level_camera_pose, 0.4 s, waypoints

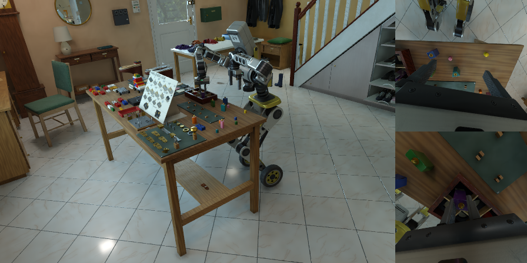R -19 730 2103, 0 100 0, -100 0 3, 25. L 210 638 1933, 0 100 0, 38 0 -93, 110. Base. Camera 1609, -4 45 89, 100 8 0
R495683776500600500400500503025 L552660733500600500538500407110 B500500500

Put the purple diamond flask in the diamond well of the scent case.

R495686776500600500400500503000
